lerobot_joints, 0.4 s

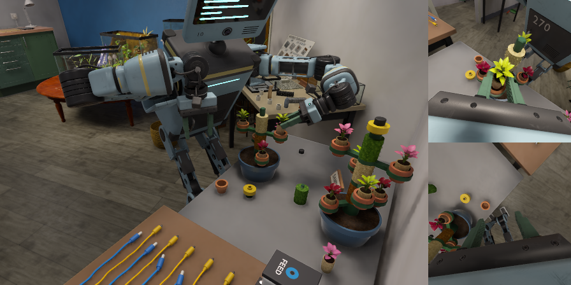R joints 152 61 -97 129 112 -96 -94, 382 -257 988, 1 0 -100, -32 -95 0, 63. L joints 125 33 -95 86 -30 83 -89, 456 63 954, -60 -59 -54, -70 72 0, 27. Torso joints 332. Base. Camera 1002 -637 1373, -71 50 -50, 59 81 -2
{"right_j1.pos": 151.6, "right_j2.pos": 61.1, "right_j3.pos": -96.9, "right_j4.pos": 129.0, "right_j5.pos": 112.4, "right_j6.pos": -95.7, "right_j7.pos": -93.5, "right_grip.pos": 57, "left_j1.pos": 125.5, "left_j2.pos": 33.4, "left_j3.pos": -94.7, "left_j4.pos": 86.0, "left_j5.pos": -29.6, "left_j6.pos": 82.9, "left_j7.pos": -88.7, "left_grip.pos": 25, "t1.pos": 332.0, "forward.pos": 0.0, "left.pos": 0.0, "turn_left.pos": 0.0}

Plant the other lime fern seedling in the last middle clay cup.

{"right_j1.pos": 151.8, "right_j2.pos": 61.1, "right_j3.pos": -96.8, "right_j4.pos": 128.9, "right_j5.pos": 112.5, "right_j6.pos": -95.8, "right_j7.pos": -93.5, "right_grip.pos": 57, "left_j1.pos": 124.5, "left_j2.pos": 33.3, "left_j3.pos": -96.4, "left_j4.pos": 86.0, "left_j5.pos": -30.1, "left_j6.pos": 81.6, "left_j7.pos": -90.7, "left_grip.pos": 25, "t1.pos": 331.0, "forward.pos": 0.0, "left.pos": 0.0, "turn_left.pos": 0.0}
